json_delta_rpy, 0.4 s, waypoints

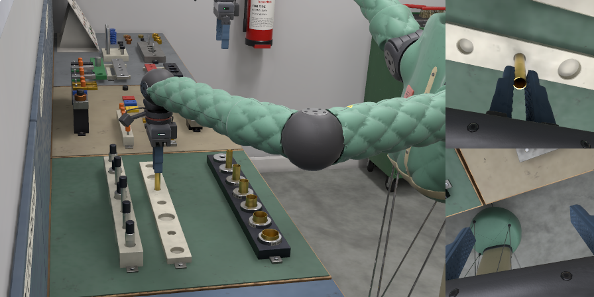R 623 -401 305, 0 0 -100, 0 -100 0, 110. L 838 46 78, 0 0 -100, 9 -100 0, 14. Base. Camera 922 1613 737, -15 -92 -36, -99 14 5

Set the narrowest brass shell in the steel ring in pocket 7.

{"right": {"position": {"x": 0.3, "y": 0.1, "z": -0.2}, "rotation": {"roll": -0.1, "pitch": 0.0, "yaw": 0.0}}, "left": {"position": {"x": -11.3, "y": -9.8, "z": 33.9}, "rotation": {"roll": 0.0, "pitch": -0.1, "yaw": 0.0}, "grip": 0.08}}
